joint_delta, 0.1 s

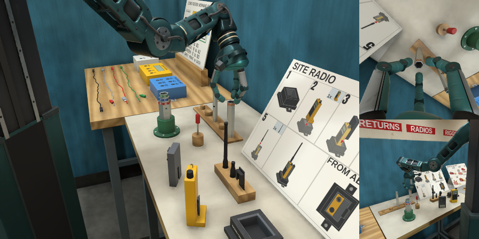R joints -69 37 65 -41 -108 -86, 315 422 144, 0 0 -100, -81 59 0, 35, tips 0 -25 153, 22 13 153, -22 13 152. Torso joints 834. Base. Camera 514 -451 482, -36 84 -42, 93 37 -5

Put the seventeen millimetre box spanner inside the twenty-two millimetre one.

R498503474505517516490t500506500i495497500m504498500 B500500500
